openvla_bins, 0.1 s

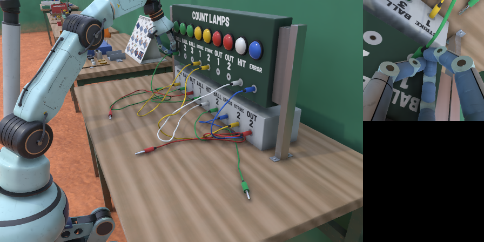R -36 -316 1295, 41 75 51, -44 -33 83, 3, tips 0 -2 144, 16 -1 147, 7 7 143. Base. Camera 473, -3 -90 -43

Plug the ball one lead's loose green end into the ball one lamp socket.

128 128 128 128 128 128 0 128 128 128 128 128 128 128 128 128 128 128 128
